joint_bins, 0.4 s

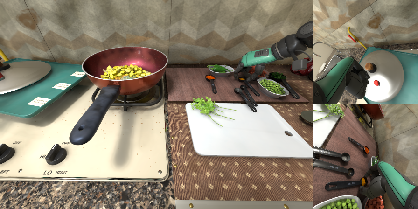R joints 112 51 -91 55 117 -62 -73, 716 -367 25, 31 -14 -94, 44 90 0, 15, tips 15 26 124, 15 68 125, 7 44 68, -10 41 60, -22 40 55. L joints 108 55 -48 66 42 -103 36, 617 517 196, -2 0 -100, -71 -70 2, 0, tips 21 -44 81, 18 -48 124, 6 -44 74, -10 -40 66, -22 -38 60. Torso joints 129. Base. Head 0 24. Camera 218 0 303, 76 0 -65, 0 -100 0

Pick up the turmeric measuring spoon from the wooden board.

138 128 116 128 135 128 128 0 128 128 128 128 128 128 128 128 128 128 128 127 128 128 127 128 128 128 128 128 128 128 0 128 128 128 128 128 128 128 128 128 128 128 128 128 128 128 128 128 128 128 128 128
